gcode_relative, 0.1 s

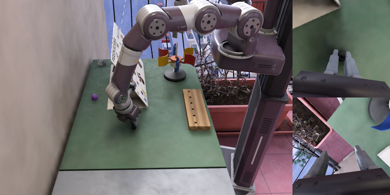R 342 -338 161, 0 1 -100, 35 94 0, 70. L 423 330 44, -12 -39 -91, -95 31 0, 19. Base. Camera 165 1091 781, 20 -77 -61, -97 -25 -1

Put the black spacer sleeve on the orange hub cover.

T2 G91 G1 X-0.1 Y-1.6 Z6.0 A0.0 B0.0 C0.0 S15.9
